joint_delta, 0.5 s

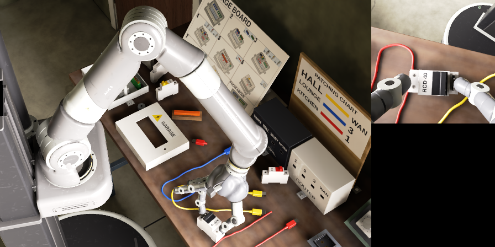R joints -13 32 -32 115 -20 63 -153, 430 -175 79, -36 -23 -90, -53 85 0, 59, tips 0 -43 176, 30 124 158, 0 39 178, -30 125 157. Torso joints 717. Camera 188 -936 1521, 13 60 -79, 98 -20 0

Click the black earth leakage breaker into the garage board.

R503504503502505489504468t500514499i500496503m500481497r500494505
